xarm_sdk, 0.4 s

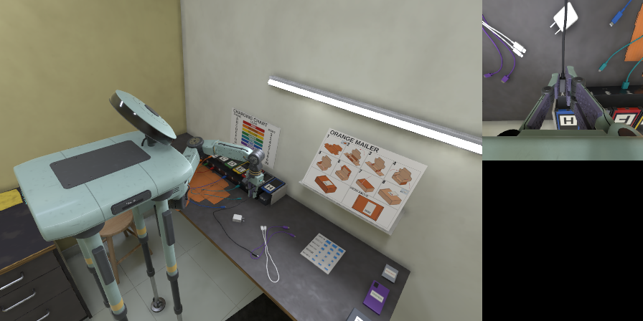R 641 -134 903, 2 -2 -100, 6 100 -2, 10. Base. Camera -204 -777 1808, 63 56 -55, 70 -71 8
arm.set_servo_cartesian([641.5, -133.6, 903.5, -178.7, 1.4, 176.4])
arm.set_gripper_position(70)
base.move(0.0, 0.0, 0.0)

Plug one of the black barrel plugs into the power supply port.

arm.set_servo_cartesian([672.6, -131.9, 807.4, -179.8, -0.2, 181.6])
arm.set_gripper_position(0)
